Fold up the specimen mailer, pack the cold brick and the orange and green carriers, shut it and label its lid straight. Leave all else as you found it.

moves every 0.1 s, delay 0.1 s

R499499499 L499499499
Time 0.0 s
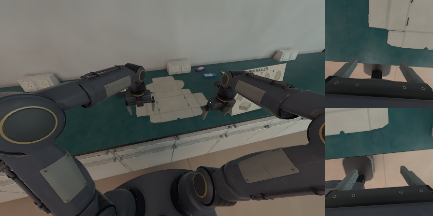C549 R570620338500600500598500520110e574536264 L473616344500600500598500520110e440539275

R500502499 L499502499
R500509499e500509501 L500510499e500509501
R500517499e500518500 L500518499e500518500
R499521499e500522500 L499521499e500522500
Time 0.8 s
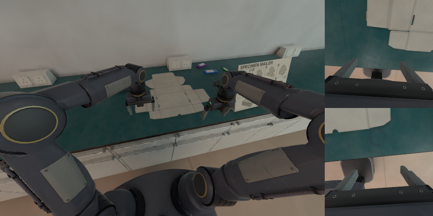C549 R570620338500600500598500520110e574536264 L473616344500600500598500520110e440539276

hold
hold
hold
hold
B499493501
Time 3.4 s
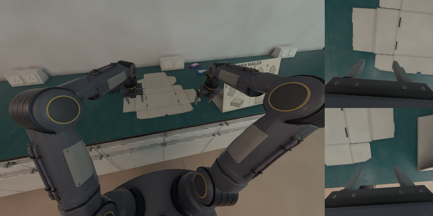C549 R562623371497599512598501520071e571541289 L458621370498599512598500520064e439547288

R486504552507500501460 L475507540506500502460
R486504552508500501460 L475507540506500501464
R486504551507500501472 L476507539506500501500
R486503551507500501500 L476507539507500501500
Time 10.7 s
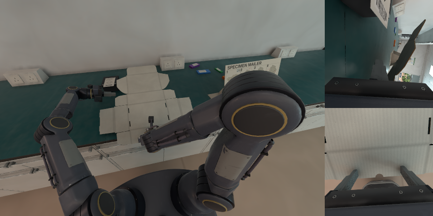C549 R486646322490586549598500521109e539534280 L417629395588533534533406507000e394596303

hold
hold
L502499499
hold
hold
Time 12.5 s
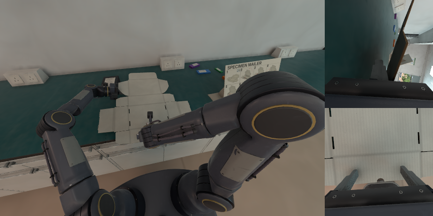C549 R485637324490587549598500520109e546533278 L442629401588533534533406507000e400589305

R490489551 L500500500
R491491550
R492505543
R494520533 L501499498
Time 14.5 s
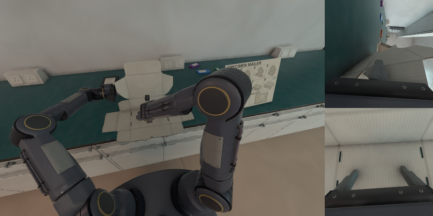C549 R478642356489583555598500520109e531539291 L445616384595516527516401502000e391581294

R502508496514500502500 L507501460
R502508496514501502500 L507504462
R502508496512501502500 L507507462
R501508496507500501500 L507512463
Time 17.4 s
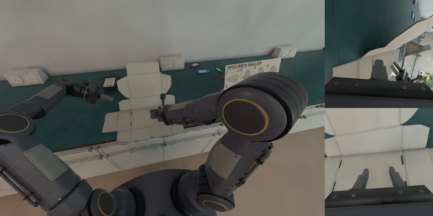C549 R492634358473571565596514525045e540534279 L423619371577559523558419510000e395565283

R512498503496499503469e510500500 L504499490500500504500
R511498503496498503500e526503510 L504500490500501504500
R512498504496498503500e540505516 L504500489499500504500
R514497503495498503500e540507514 L505499489499500504500
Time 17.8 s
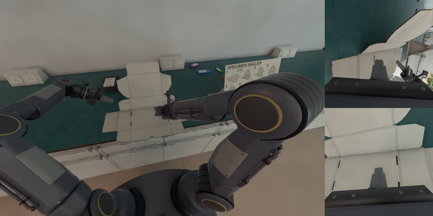C549 R497633360468574559594520526000e548534280 L425619367574564522563423510000e397561280

R514496502495498502500e534507510 L505499488499500504500
R513497502496498502500 L504500489499501504500
R512498503496498503500 L504500489499501504540
R515497504495498504500 L506501491499500505540
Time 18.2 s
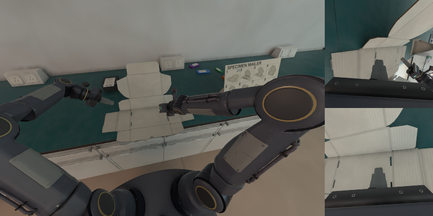C549 R502631361464576554593525527000e562536284 L426619362570568521567427511000e398557276

R518496504493498504500e523508502 L510504495498500507540
R521496505492497505500e519507501 L512506497497501509540
R521495506492496505500e516506501 L512506497497501510540
R527494507491496506500e516506503 L514508497497500512540
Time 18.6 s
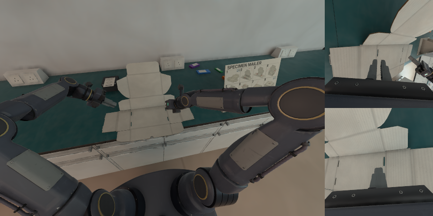C549 R510630364457579545590534527000e572539285 L430621360563575518575435513016e402553275

R534493509488495508500e516509507 L518511496496500514540
R538493514486494510500 L522512496496501516540
R536495517486494510500 L521513496496501517540
R528500524485495510500 L521513496495501517536
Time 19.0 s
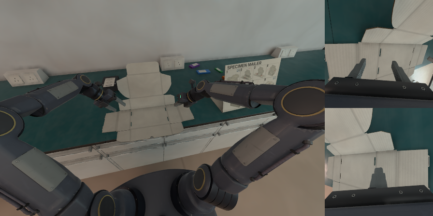C549 R523627368446579528584548526000e579543287 L437625359547587513586452516074e409550276

R517507531485495509500 L521513496495501517500
R505513536486495509500 L520513496495501517500
R498514537486495509500 L521513496495501517500
R495514537486495509500 L521512496496501516500
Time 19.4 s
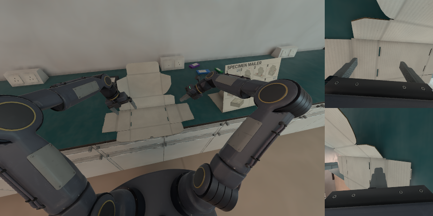C549 R531629381433574506573565519000e584556306 L446632357523597506596477517110e419547281

R494514536487495509500 L519511496496501516500
R495510524491497506500 L513508496497500511500
R498504510 L506503498499500505500
R499498500500500500500
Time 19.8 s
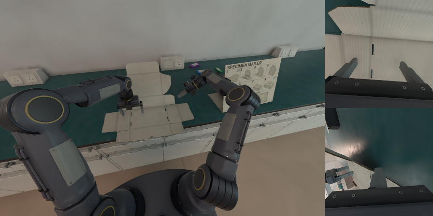C549 R529636395425564487564576511000e579578327 L454636356501600500599499517110e430548287

L499499498
hold
R500499500 L499508499
L499518499
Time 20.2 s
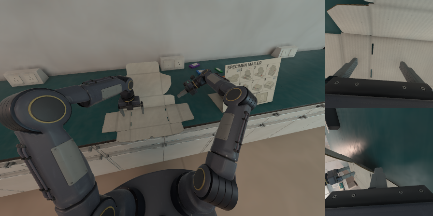C549 R529636396425564487564577511000e579578328 L454637356500600500599500517110e430548287

R490505499 L499519499
R477514498 L499512499
R470513496 L499508499
R469506494 L499508499
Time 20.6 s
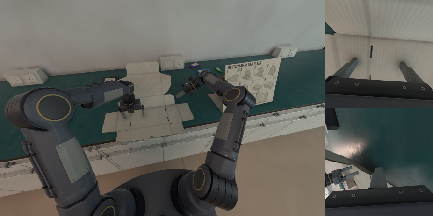C549 R525638396425564487564576511000e578579329 L454643356500600500599500517110e430549290

R481493488 L499509499
R496483479
R495479473
R492480473
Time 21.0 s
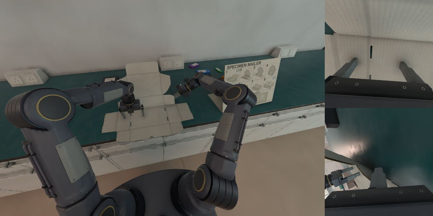C549 R517637391425564487563577511000e577574327 L454643356500600500599500517110e430549290

R486482477
R482484480
R476487484
R472492489
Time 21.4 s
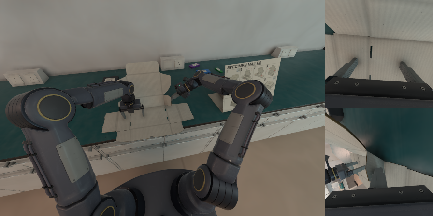C549 R512629381425565487564576511000e578564319 L454643357500600500599500517110e430550291

R469498495
R469503501
R478504502
hold
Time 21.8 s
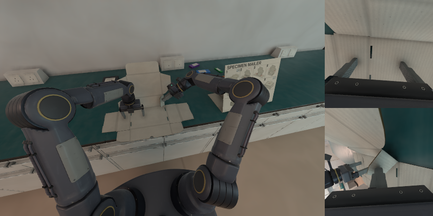C549 R499629379425565487564576511000e574563320 L454643357500600500599500517110e430550291

R499500500
hold
R503499498
R508497497
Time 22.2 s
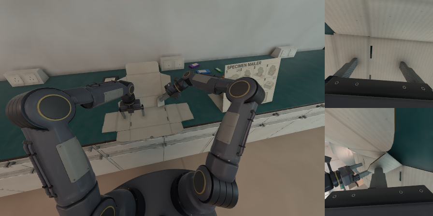C549 R497629380425564487564576511000e573564321 L454643357500600500599500517110e430550291

R519496497
R531496498500500500540
R529496495504497498540
R519495489509492494540
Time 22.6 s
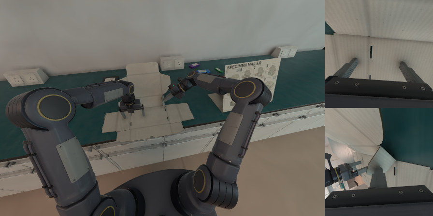C549 R505628379425564487564576511000e576562318 L454643357500600500599500517110e430550291

R511494484512490491540
R509495483513490490536
R507496488509493493500
R503498495504497497500
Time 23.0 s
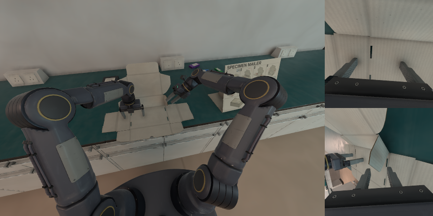C549 R512626373434574489569566531049e577556311 L454643357500600500599500517110e430550291

hold
hold
hold
hold
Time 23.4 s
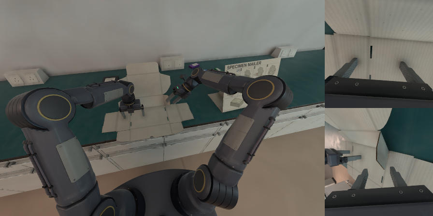C549 R513626372436576490570563535056e577554309 L454643357500600500599500517110e430550291

hold
R500500500
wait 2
R504497492505495496500
R508495485511491493500
R509495481513490491500
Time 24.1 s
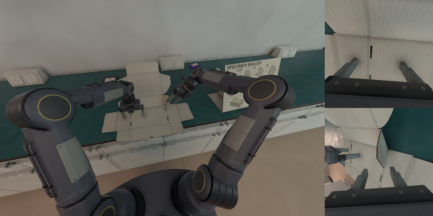C549 R514625370440579491570558542056e577553308 L454643357500600500599500517110e430550290

R508496482513490491500
R505497481513489491500
R502499479513490490500
R499500479513490490500
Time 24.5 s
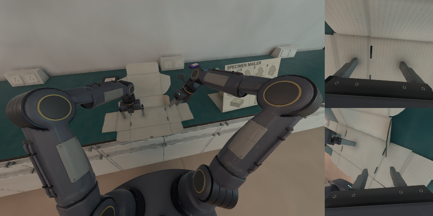C549 R517624362452588500568538562056e576546297 L454643357500600500599500517110e430550291

R497501480512490491500
R495502481513490491500
R493503482513490491500
R492504481513489491500
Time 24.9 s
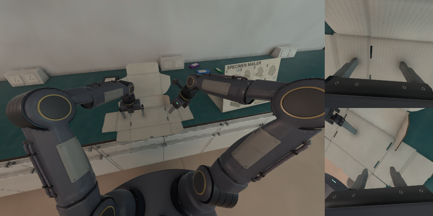C549 R515625353464592511562515577056e575541287 L454643357500600500599500517110e430550291

R492504482512490491500
R491504482512490491500
R491504482513490491500
R492504482513490491500
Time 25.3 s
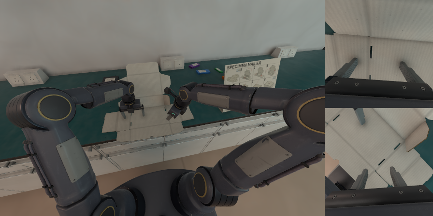C549 R512627346474593524549491587056e573538279 L454643357500600500599500517110e430550291

R492504482512490491500
R491504482513490491500
R491504482513490491500
R491505482513490491500
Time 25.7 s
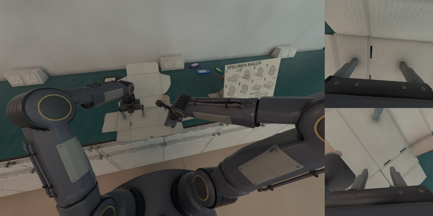C549 R508629338482590539532468589056e572537274 L454643357500600500599500517110e430550291

R492504483512490491500
R492504482513489491500
R491505482513490491500
R491505482512490491500
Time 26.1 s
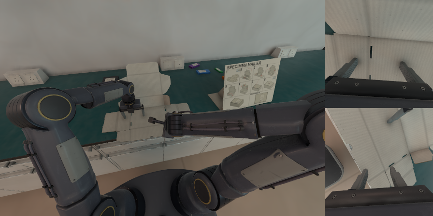C549 R505631330486583554513447584056e571537274 L454643357500600501599500517110e430550291

R492505482512490491500
R492505482513490491500
R492504484512491492500
R495502490507494495500
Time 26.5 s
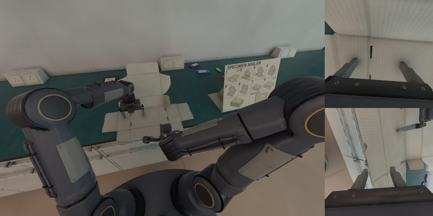C549 R501633322488573567492432573056e566536281 L454643357500600501599500517110e431550291

hold
hold
hold
hold
R498517505e482506528
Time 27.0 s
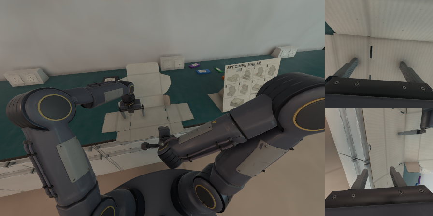C549 R500633321488571569488429570056e562536284 L454643357500600501599500517110e431550291

R497533511
R496529522
R495512528
R497496520
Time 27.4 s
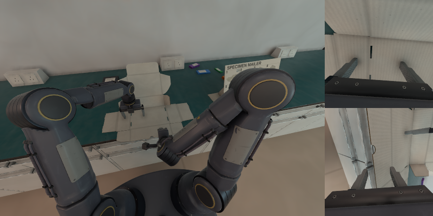C549 R499643326488571569488430570056e553541298 L455643357500600500599500517110e431550291

R499482508
R499475504
R498475506
R498475510
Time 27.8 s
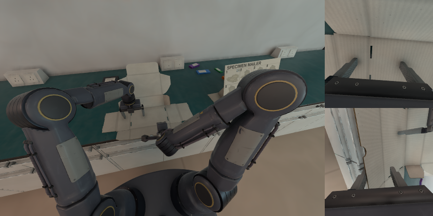C549 R498638332488571569488430570057e558539294 L454643357500600501599500517110e431550291

R498475513
R497481515495500499500
R497487516489500498500
R496491518485500498500
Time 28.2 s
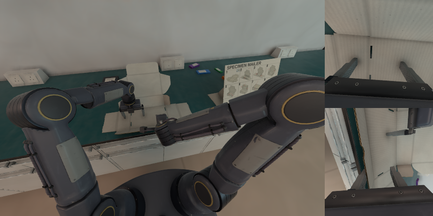C549 R497629337489574567487432572057e564538287 L454643357500600501599500517110e431550291

R496494521483500497500
R495498522483500497500
R495501523482500497500
R495505523482500498500
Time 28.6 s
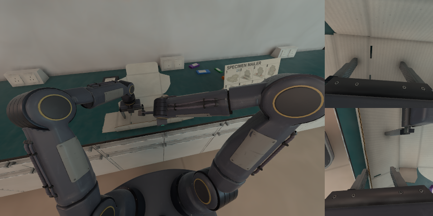C549 R496627345492588547484453587057e565540292 L454643357500600501598500518110e431550291

R495509523483500498500
R495513520486500498500
R496515518489500498500
R497517515493500499500
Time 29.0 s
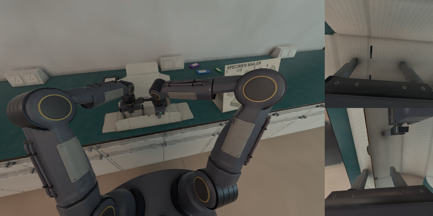C549 R494630355496597523483477596057e561547306 L454643357500600501598500518110e431550291

R497517512
R498518509
R498520508
R498520507
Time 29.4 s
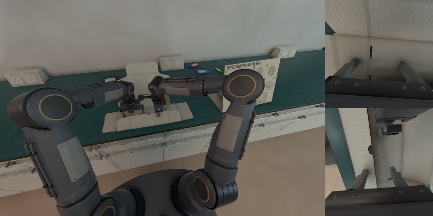C549 R493634360497599515482484597058e558551314 L454644358500600501598500518110e430550292

hold
hold
hold
hold
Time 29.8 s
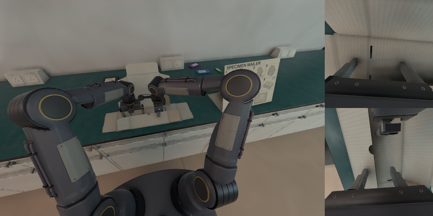C549 R493636360497599514482485597057e558552315 L454643358500600501598500518110e430550292

hold
R499513503
hold
hold
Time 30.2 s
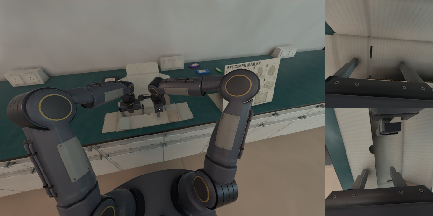C549 R493637361497599515482485597057e558552315 L454643357500600501598500518110e431550291

hold
hold
hold
hold
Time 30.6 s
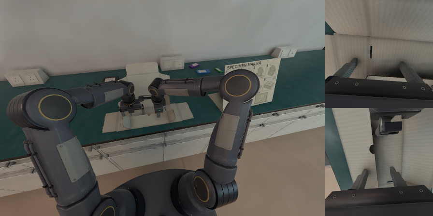C549 R493638361497599516482484597056e558552315 L454643357500600501598500518110e431550291

hold
hold
hold
hold
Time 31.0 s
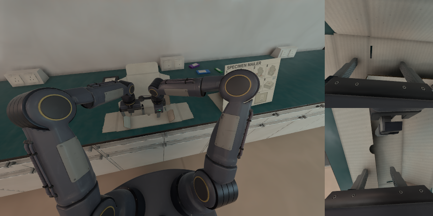C549 R493638361497599516482484597056e558552315 L454643357500600501598500518110e431550291

hold
hold
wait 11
R500504499
R501494493499501500500
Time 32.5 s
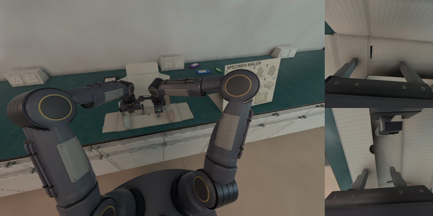C549 R493638361497599516482484597056e558552315 L454643357500600501598500518110e431550291

R502483485498501499500
R504480477498500499500
R505483470498500500483
R507494460494500499500e511492485
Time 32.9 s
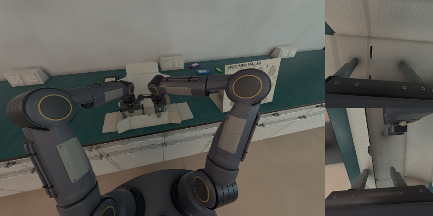C549 R494631354498599513482487598056e559549310 L454643357500600501598500518110e431550291

R507503455490500498460
R505510471
R501511492497500499500
R500508499
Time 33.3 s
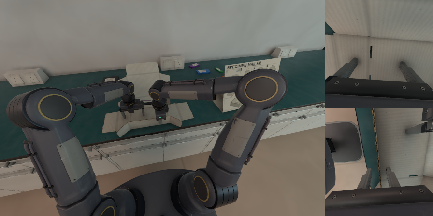C549 R496632340499600504482496598029e563546305 L454643357500600501598500518110e431550291

R500503500
hold
R500500500500500500484
hold
hold
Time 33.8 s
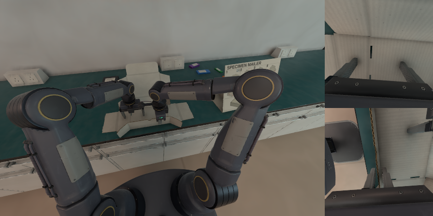C549 R496634340499600503482497598016e562547307 L454643357500600501598500518110e431550291

hold
hold
R500500498
hold
hold
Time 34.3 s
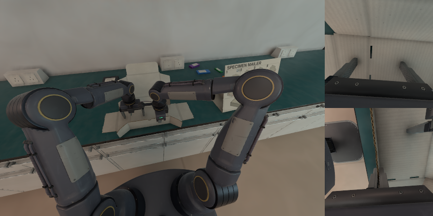C549 R496634341499600504482496598002e562547307 L454643357500600501598500518110e431550291

L499497498
L497486498500501498460
L485480499502500492460
L470481499503500485460
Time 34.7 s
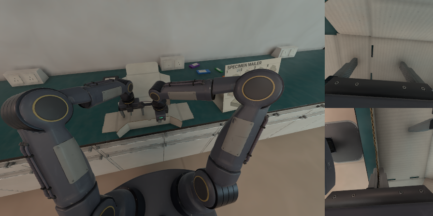C549 R496634340499600503482497598002e562547306 L453640356503600501599497517110e430549289

L463484500503500481500
L462485501503500481500
L464486502504500481460
L464487503504499481460
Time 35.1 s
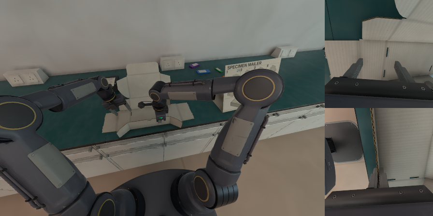C549 R497634340499600503482497598002e563547306 L438633357529596505594471516074e416549281

L465491510503499481460
L469497518503500481460
L476505525503500481462
L484510530504500482500
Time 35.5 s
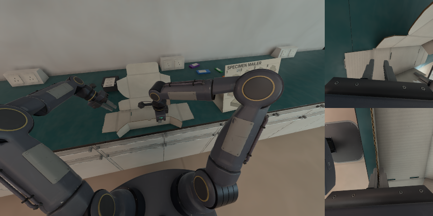C549 R497634340499600503482497598002e563547306 L423630363555583510581444515017e403556282

L487513534504499482500
L489513531503499483500
L494509519502500489500
hold
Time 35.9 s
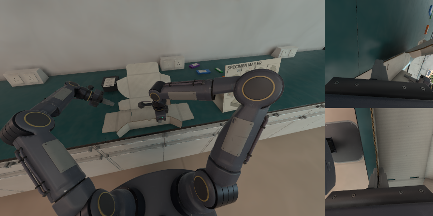C549 R497634340499600503482497598002e563547306 L417636376575565514564424512000e395576294

hold
L501499499
hold
L503501500
L515509503
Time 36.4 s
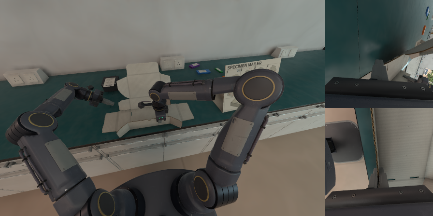C549 R497634340499600503482497598002e563547306 L417636377575564514563423511000e394579295

L528517507
L532512507
L529502503
L518488490
